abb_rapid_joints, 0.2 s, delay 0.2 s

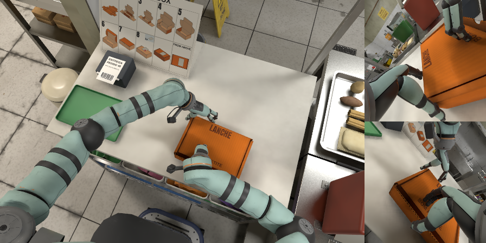R joints 50 32 -64 114 64 -111 113, 399 -46 88, -13 -1 -99, 99 6 -13, 51, tips 13 7 105, 18 72 105, 4 69 105. L joints 62 18 -56 51 102 -63 -28, 558 -2 62, 0 0 -100, -27 96 0, 81, tips 13 11 103, 18 -87 105, 3 -90 105. Torso joints 355. Base. Camera 182 -88 978, 35 15 -93, 36 -93 -2
T_ROB_R: MoveAbsJ [49.7,32.4,-64.3,114.1,64.4,-111.1,113.3], vmax, fine, tool0;
T_ROB_R: g_MoveTo 50.7;
T_ROB_R: Set_thumb [12.9,7.4,104.6];
T_ROB_R: Set_index [17.7,72.3,105.2];
T_ROB_R: Set_middle [3.6,68.9,105.5];
T_ROB_L: MoveAbsJ [62.2,17.9,-55.8,50.8,102.0,-62.6,-28.0], vmax, fine, tool0;
T_ROB_L: g_MoveTo 80.6;
T_ROB_L: Set_thumb [12.8,11.1,103.1];
T_ROB_L: Set_index [17.8,-87.3,104.9];
T_ROB_L: Set_middle [3.2,-89.8,105.2];
Set_torso [355.3];
Set_base [0.0,0.0,0.0];

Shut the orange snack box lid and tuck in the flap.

T_ROB_R: MoveAbsJ [51.0,32.8,-63.1,115.6,68.0,-114.1,115.0], vmax, fine, tool0;
T_ROB_R: g_MoveTo 51.8;
T_ROB_R: Set_thumb [12.6,7.9,104.5];
T_ROB_R: Set_index [17.8,71.6,105.4];
T_ROB_R: Set_middle [3.6,71.9,105.5];
T_ROB_L: MoveAbsJ [62.9,19.0,-55.3,51.6,102.8,-64.0,-27.3], vmax, fine, tool0;
T_ROB_L: Set_thumb [12.8,10.9,103.2];
T_ROB_L: Set_index [17.8,-89.4,104.4];
T_ROB_L: Set_middle [3.2,-90.0,105.1];
Set_base [0.0,0.1,0.0];
